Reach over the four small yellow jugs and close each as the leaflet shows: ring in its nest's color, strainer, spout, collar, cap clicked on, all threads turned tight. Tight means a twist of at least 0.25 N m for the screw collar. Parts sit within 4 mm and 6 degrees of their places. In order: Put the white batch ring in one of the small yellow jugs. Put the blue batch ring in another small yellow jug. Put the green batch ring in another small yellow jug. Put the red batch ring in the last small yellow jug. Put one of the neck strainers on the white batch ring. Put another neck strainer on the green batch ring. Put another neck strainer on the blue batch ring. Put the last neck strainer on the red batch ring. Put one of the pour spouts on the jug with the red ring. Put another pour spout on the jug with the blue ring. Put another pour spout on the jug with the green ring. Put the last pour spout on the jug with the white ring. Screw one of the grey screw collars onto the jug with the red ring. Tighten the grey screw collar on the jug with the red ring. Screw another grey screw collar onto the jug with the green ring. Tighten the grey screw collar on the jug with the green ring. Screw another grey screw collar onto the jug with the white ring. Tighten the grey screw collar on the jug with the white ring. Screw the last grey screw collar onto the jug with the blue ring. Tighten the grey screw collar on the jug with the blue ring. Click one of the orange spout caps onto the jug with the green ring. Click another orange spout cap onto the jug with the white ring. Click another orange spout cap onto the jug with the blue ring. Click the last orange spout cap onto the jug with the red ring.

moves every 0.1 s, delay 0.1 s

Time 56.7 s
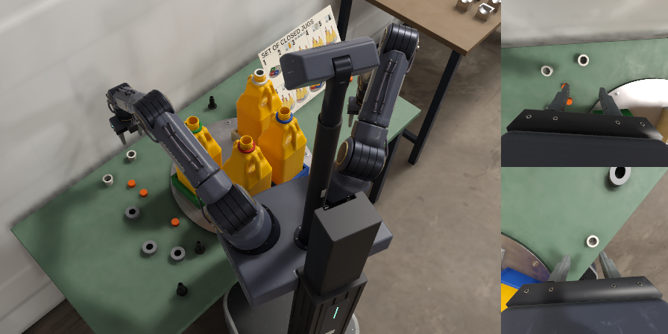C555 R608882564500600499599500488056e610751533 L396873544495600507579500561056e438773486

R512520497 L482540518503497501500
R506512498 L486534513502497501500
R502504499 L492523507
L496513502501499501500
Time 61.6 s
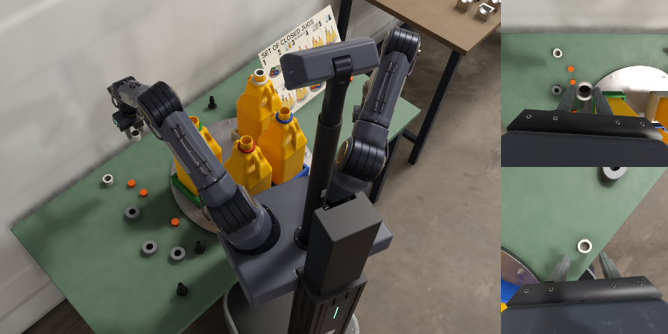C555 R611888564500600500599500488056e612756536 L410839525492599510577500564036e451738463

L529454480
L532455482
L534456484
L537457487
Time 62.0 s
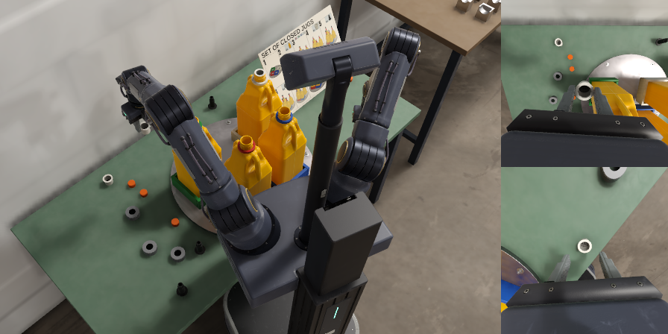C555 R611888564500600500599500488056e611756536 L423820518492599510577500564036e459728449

L539458490
L541459493
L543461495
L545462498
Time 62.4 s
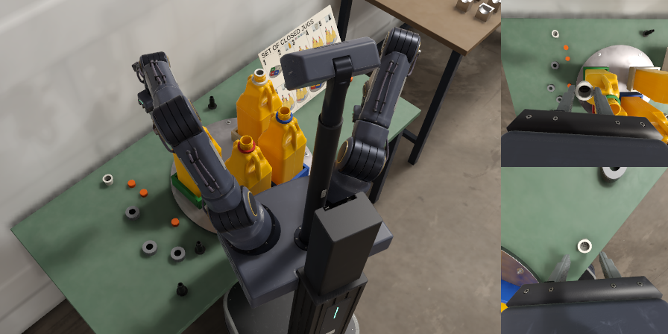C555 R611888564500600500599500488056e611756536 L439804515492599510577500564036e465724437

L545464501
L538470503
L531477504
L521486503
